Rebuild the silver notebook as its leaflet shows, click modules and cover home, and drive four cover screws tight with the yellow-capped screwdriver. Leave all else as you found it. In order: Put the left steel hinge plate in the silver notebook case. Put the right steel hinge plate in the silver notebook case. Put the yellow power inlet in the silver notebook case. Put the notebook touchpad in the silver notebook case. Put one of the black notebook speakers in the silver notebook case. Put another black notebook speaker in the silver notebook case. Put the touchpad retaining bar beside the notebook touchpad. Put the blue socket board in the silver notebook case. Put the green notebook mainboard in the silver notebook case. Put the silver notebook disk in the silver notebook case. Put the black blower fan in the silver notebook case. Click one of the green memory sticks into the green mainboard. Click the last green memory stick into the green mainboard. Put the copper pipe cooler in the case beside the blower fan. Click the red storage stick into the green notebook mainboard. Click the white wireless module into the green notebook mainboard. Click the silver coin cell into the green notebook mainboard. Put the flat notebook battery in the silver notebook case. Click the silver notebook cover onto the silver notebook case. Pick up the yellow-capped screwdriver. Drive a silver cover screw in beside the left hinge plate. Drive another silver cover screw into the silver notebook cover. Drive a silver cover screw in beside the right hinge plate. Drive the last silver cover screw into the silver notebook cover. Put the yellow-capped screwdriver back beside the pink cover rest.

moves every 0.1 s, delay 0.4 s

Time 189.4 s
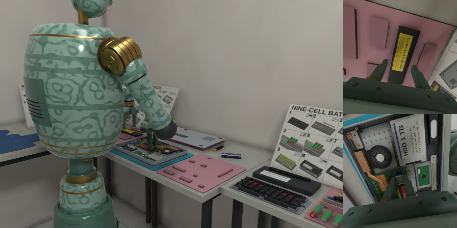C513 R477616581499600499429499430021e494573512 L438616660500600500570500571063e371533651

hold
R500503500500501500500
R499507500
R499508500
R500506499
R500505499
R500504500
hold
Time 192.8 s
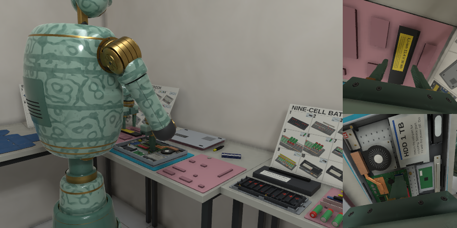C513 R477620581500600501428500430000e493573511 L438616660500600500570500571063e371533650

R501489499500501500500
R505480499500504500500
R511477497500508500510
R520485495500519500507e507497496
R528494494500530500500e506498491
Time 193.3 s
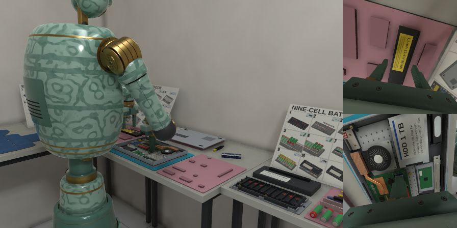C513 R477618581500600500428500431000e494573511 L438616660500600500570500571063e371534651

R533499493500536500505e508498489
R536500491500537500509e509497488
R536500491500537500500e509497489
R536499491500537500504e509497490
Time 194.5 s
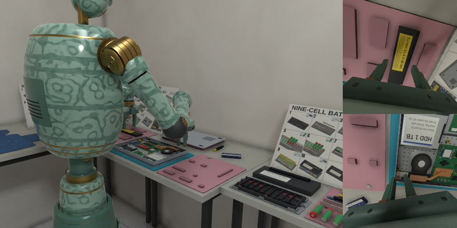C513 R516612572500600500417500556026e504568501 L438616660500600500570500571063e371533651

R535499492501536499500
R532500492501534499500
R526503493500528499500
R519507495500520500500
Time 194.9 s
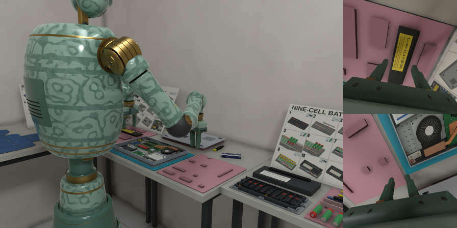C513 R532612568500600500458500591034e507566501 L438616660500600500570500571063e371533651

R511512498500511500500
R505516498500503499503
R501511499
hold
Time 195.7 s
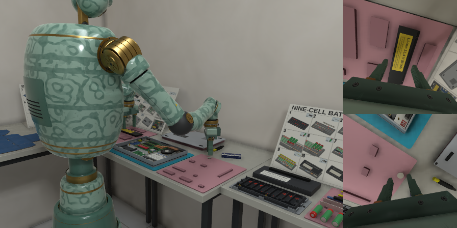C513 R544618565500600500501500600037e508565502 L438616660500600500570500571063e371533650

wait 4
R500507500500500500489
R499514501
R499515501
R499511500
hold
R500501500
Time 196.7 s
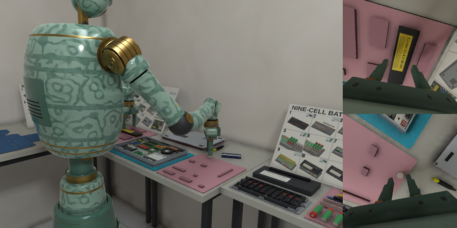C513 R544621566500600500501500600026e508565503 L438616660500600500570500571063e371533650

hold
hold
hold
R500500500500501500474
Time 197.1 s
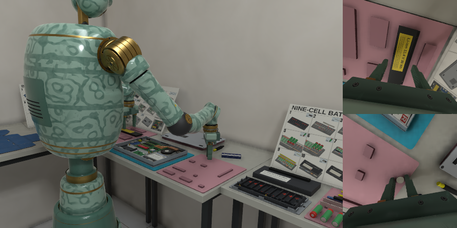C513 R544624566500600500501500600026e507566503 L438616660500600500570500571063e371533650

hold
R499500499500500500500
hold
hold
R500500500
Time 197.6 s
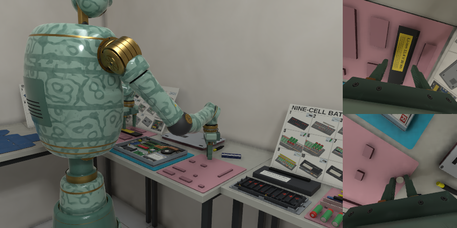C513 R544624566500600500502500600018e507566503 L438616660500600500570500571063e371533650

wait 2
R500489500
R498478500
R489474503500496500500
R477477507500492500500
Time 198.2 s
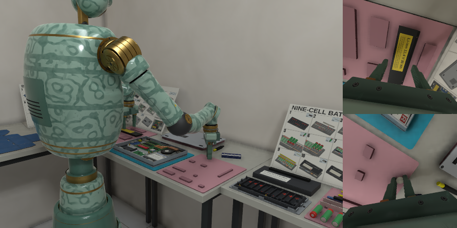C513 R544624566500600500502500600019e507566503 L438616660500600500570500571063e371533650

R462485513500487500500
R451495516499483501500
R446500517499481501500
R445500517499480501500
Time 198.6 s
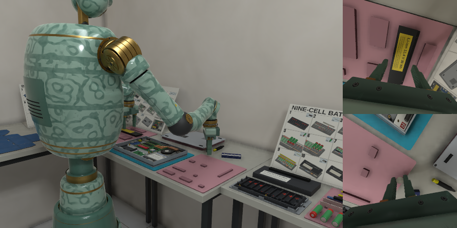C513 R541615567501600500498500600020e507566502 L438616660500600500570500571063e371533650

R445501517499480501500
R445501518500481501500
R445500518500481500500
R447499517500481500500e479507517
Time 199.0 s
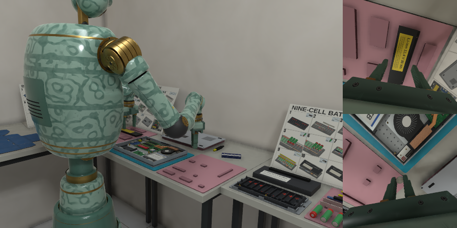C513 R518613574500600500470500595019e502570504 L438616660500600500570500571063e371533650

R449500516500481501500
R453501514500483501500
R467506510500489500500
R483510505500494500500
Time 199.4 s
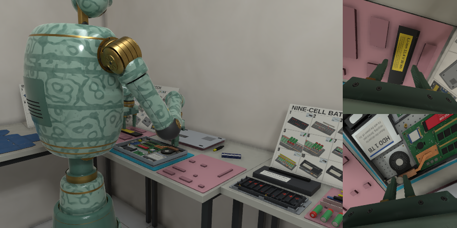C513 R498613581501600500448501585019e494573511 L438616660500600500570500571063e371533650

R494508501
R498503500
hold
hold
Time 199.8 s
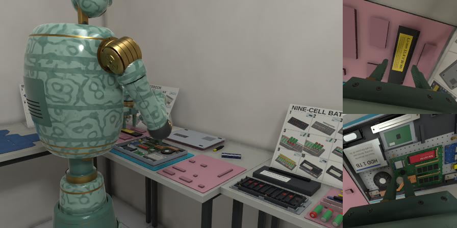C513 R481615586500600499431501572019e488574516 L438616660500600500570500571063e371533650

hold
hold
hold
hold
hold
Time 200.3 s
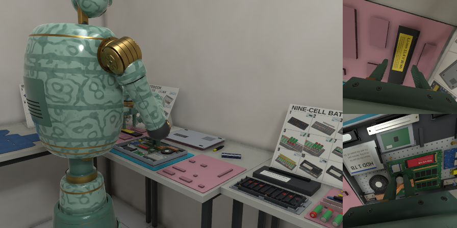C513 R481616587500600500430500572019e488574516 L438616660500600500570500571063e371533650

R499504499500500503500
R499507499500500505500
R499508500
R500507500
R500506500
R500504499
hold
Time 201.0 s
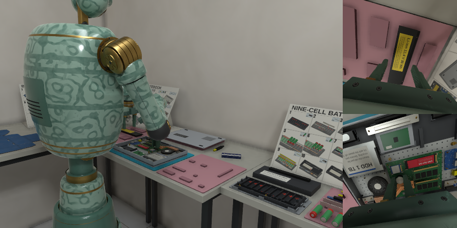C513 R481619586496600499430497572019e488574515 L438616660500600500570500571063e371533650

R500502499500500501500
hold
hold
R500502499500500500510
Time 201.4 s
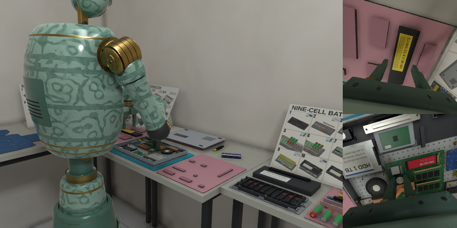C513 R481620587496600500430497572019e488574515 L438616660500600500570500571063e371533650

R500502499500500500504
hold
hold
hold
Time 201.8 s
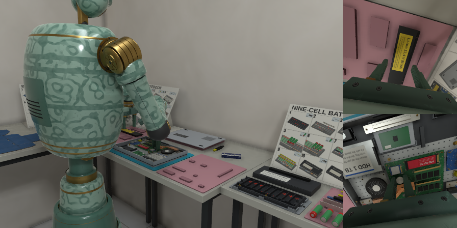C513 R480620587495600500430497572027e488574515 L438616660500600500570500571063e371533650

R500497499500500498500
R500495500500500497500
R501493500500500497500
R501492500500500497497
hold
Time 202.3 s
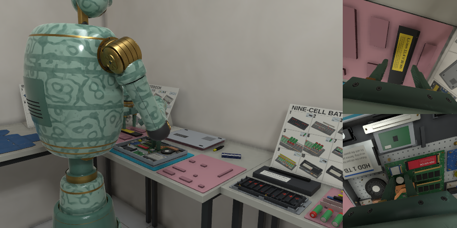C513 R481620586495600500430497572025e488575515 L438616660500600500570500571063e371533650

hold
hold
hold
hold
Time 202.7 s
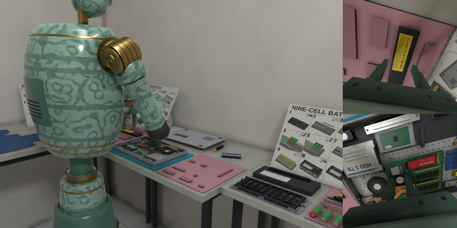C513 R481618587500600500430500572024e488574515 L438616660500600500570500571063e371533650

hold
R500500499501500500479
R500500500
R499500500500500500500
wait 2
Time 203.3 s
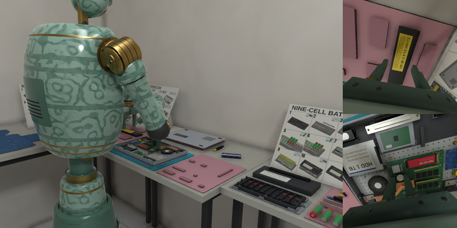C513 R481618586500600500430500572016e488574515 L438616660500600500570500571063e371533650

hold
R500500500
R500503500
R500506500
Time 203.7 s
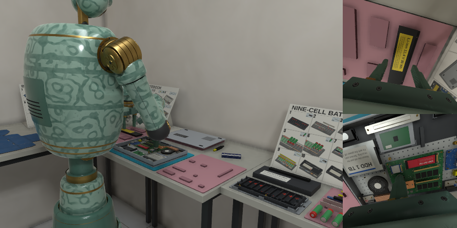C513 R481618587500600500430500572000e487574515 L438616660500600500570500571063e371533650

R500507499
R500507499
R500508499
R500509499
R500509499
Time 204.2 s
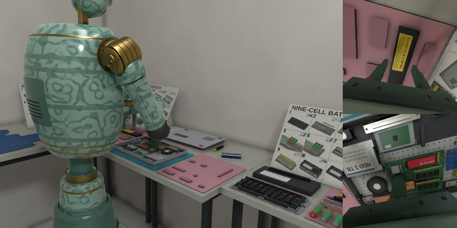C513 R481619587500600500430500572000e487574515 L438616660500600500570500571063e371533650

hold
hold
R500498499 L500508501500500500491
R501487499500499500510 L500516501
R507478502500494500506 L500516500500501500500
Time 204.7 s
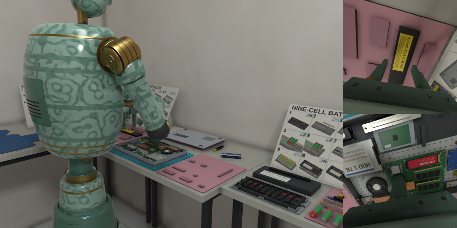C513 R481620587500600501430500572000e487574515 L438616660500600500570500571063e371533650

R516477503500486500509 L499510499
R528486505500476500500 L499505500
R539495507499467500506 L500502500500500500460
R545499509499462500500 L501500500500500500460
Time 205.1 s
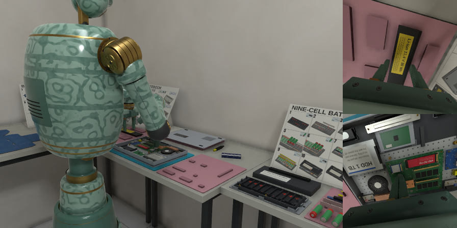C513 R482615587500600500428500569002e489574516 L438621660500600499571501571054e373536650

R547499509500460500506 L500500500500500500490
R548499509500460500500e519485507 L500500500500500500490
R548500508500460500506e517484509 L500500500500500500490
R547500509500459500500e516482511
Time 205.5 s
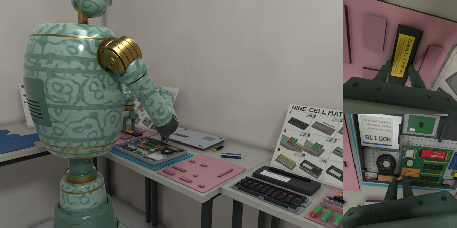C513 R497612590500600500405500532014e498568518 L438622660500600500571501570047e373537649

R548499509500459500506
R546499509500460500500
R543500508501463500500
R531503506501473499500
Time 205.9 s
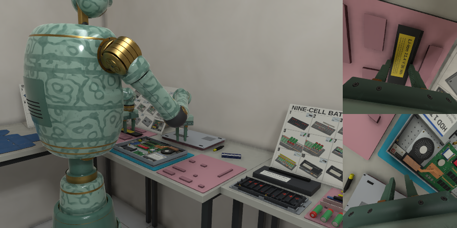C513 R520612594499600499406499467032e506561522 L438622660500600500571501570047e373537649

R518506503501484499500
R507506501500492499500
R502503500
hold
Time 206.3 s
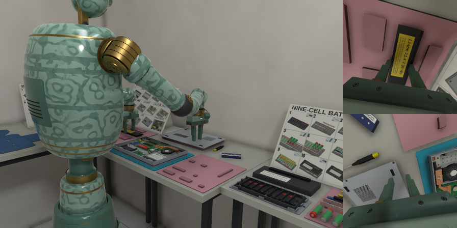C513 R535613597499600500430499428032e510552529 L438622660500600500571501570047e373537649

hold
L499490499
L500480497
L504476483
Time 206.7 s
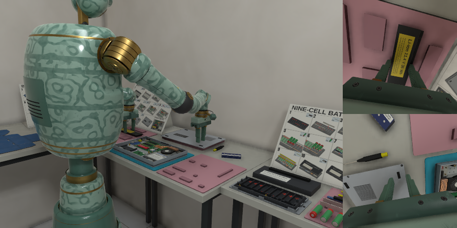C513 R537614597500600500433500425032e510551530 L438622660500600500571501570047e373537649

L508480466500500500500
L511487454e507496502
L512495449e513501500
L512500445500501500500
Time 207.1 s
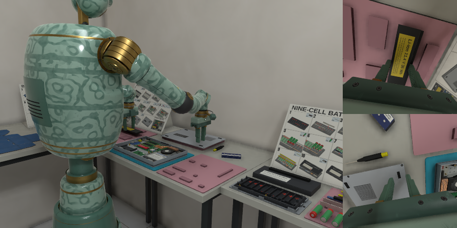C513 R536614597500600500433500425032e510551530 L439615655500600500571500570047e371534650

L512500445
L512499445
L513499446
L513500445500501501500
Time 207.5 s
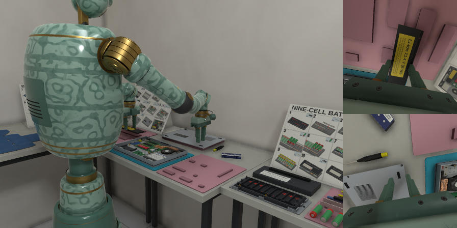C513 R537614597500600500433500425032e510551530 L443613637500600500571500570047e375534650

L512500446
L512499446
L512499446
L511500448
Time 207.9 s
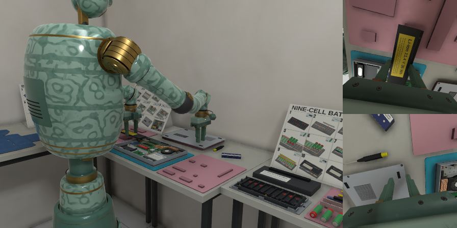C513 R537614597500600500433500425032e510551530 L448613611499600501572500570047e387539647

L510501454
L507505469
L504510483
L501508494
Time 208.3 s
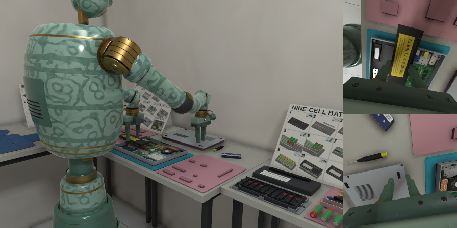C513 R537614597500600500433500425032e510551530 L453613591499600501572500569047e401543640

L499503499500501500500
L499499500
hold
hold
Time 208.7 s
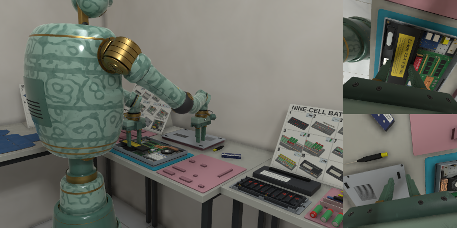C513 R537614597500600500433500425032e510551530 L455616583499600501572500569047e407547635

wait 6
L500503499500499500500
L500507499
L499507499
L500505500
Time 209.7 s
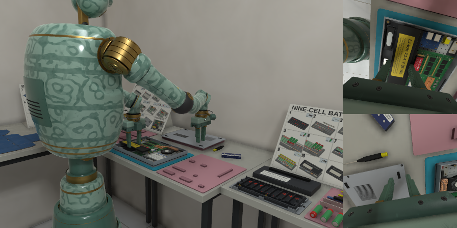C513 R537614597500600500433500425032e510551530 L455616583499600501572500569047e407546635

L500504500
L500503500
hold
hold
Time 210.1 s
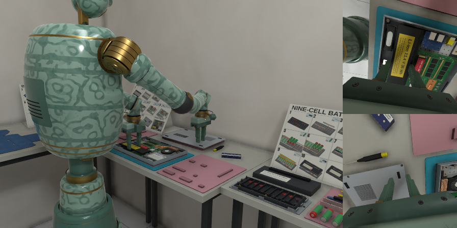C513 R537614597500600500433500425032e510551530 L454619582499600501572500569047e406548634

L500500500500500501500
hold
hold
L500501500500500501510
L500501500500500501503
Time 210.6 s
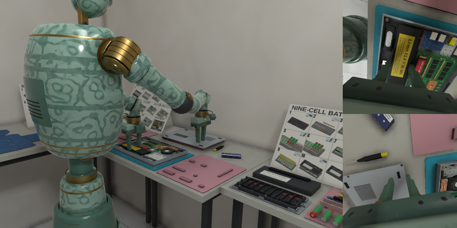C513 R536614597500600500433500425032e510551530 L454620582500600500572500569047e406549634

hold
L499500499
hold
hold
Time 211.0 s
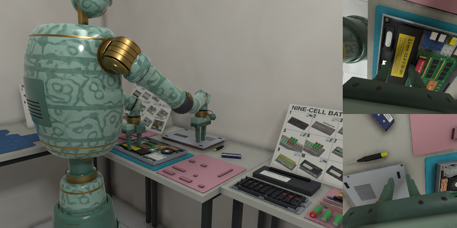C513 R536614597500600500433500425032e510551530 L455620583499600500572501569055e406549634

hold
hold
hold
L500491500
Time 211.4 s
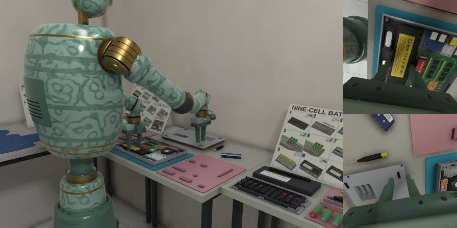C513 R537614597500600500433500425032e510551530 L454620582499600500572501569050e406549634

L502482502500500500497
L510480514500499499497
L518484528
L525491537500498500500
L528496541500498500495
L529499543
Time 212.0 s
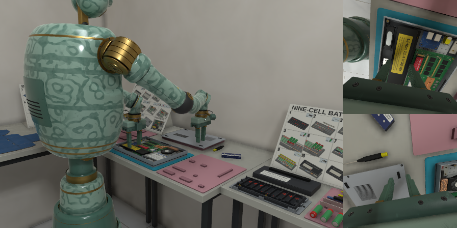C513 R537614597500600500433500425032e510551530 L456615585499600500572501570047e407545636

L529499542500499499497
L529499542500498499500
L529499542
L529499543501498499500
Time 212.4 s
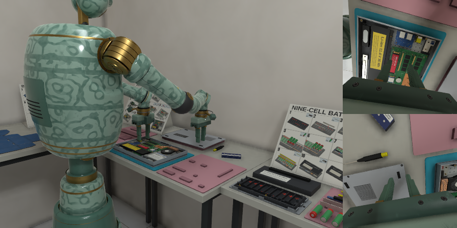C513 R537614597500600500433500425032e510551530 L468613601499600500570501571042e408541638

L529499542501498499495
L527500541
L525501537500498499500
L518504527
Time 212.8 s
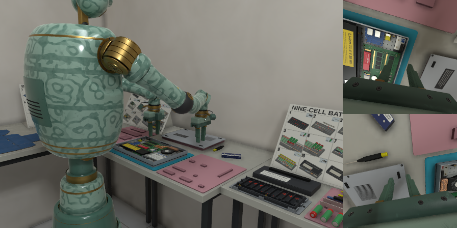C513 R537614597500600500433500425032e510551530 L482612622499600500568501573034e413539636

L511507515
L505506506
hold
hold
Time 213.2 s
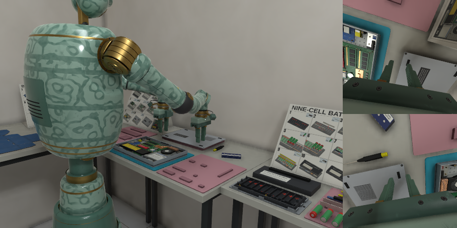C513 R537614597500600500433500425032e510551530 L491613634499600499566501575034e422538630

hold
hold
hold
hold
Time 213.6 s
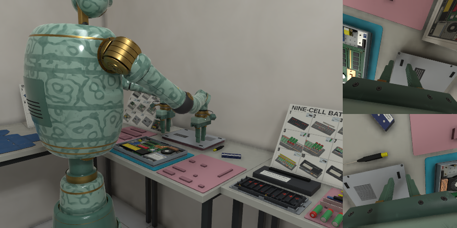C513 R537614597500600500433500425032e510551530 L492615636500600499567500575034e423538628

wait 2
R501505500500500500485 L502505501500501500483
R503511500500501500483 L504511502500502500480
R503513500 L504513501
R501510500 L503510501
R500507500 L501507500
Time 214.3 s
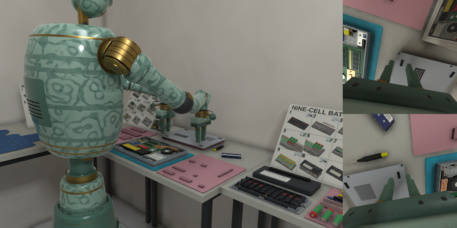C513 R537615597500600500433499426016e510551530 L493616636500600500567500574014e424538627

R500505500 L500505500
L500503500
hold
hold
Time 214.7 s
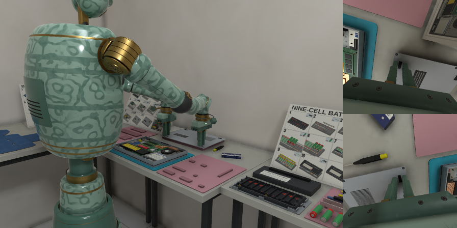C513 R538619597500600500433499426015e509551532 L494620637500600499568501573014e428540622

R500501500500500500485 L500502500500501500486
hold
L499502500500500500500
hold
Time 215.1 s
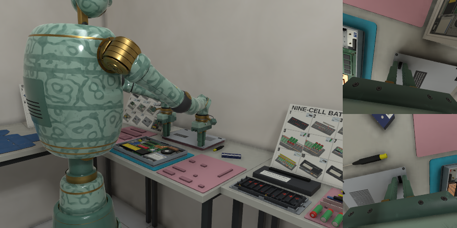C513 R538620597500600500433500426012e509551532 L494620637500600500568500573012e428540621

hold
hold
hold
hold
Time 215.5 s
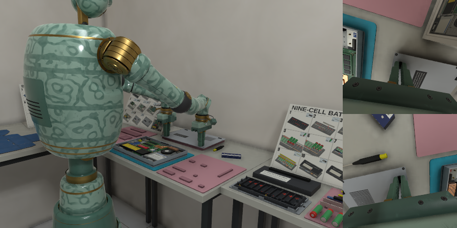C513 R538620597500600500433500426008e509551532 L494620637500600500568500573007e428540621

R499500499 L499500500
R499497499 L499498500
R500492499 L499492500
R500485500 L499485499
R498480498 L498480498
R494479495 L494479496
R486485488501501500500 L487484489
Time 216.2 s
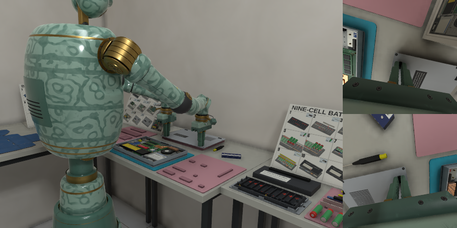C513 R537618597500600500433500426008e509551532 L494619637500600500568500573007e427540623

R477493481 L478492481500501500500
R470498474500501500500 L471498475500501499500
R465500470500501500500 L466500471e469502520
R463502469500501500500 L465501470499502500500
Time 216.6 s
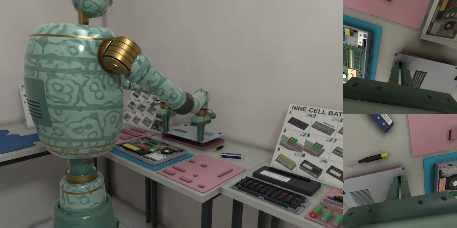C513 R535611595500600500432500426008e511553526 L491612635500600501568500573007e421538630

R463502469500501500500 L465501470
R463502469500501500500 L465501469499501500500
R464502469 L465501470500501500500
R463502469500501500500 L465501469500502500500
